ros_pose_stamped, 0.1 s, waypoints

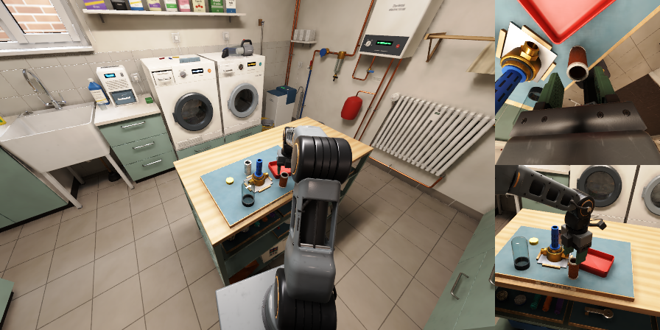R 507 -208 126, 0 0 -100, -40 -92 0, 52. Camera 20 140 656, 72 -23 -66, -31 -95 0
pose: {position: {x: 0.5070, y: -0.2078, z: 0.1257}, orientation: {x: -0.979, y: 0.205, z: -0.002, w: 0.002}}
gripper: {position: 0.0520}

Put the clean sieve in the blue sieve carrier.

pose: {position: {x: 0.5357, y: -0.1805, z: 0.1781}, orientation: {x: -0.876, y: 0.482, z: 0.001, w: 0.001}}
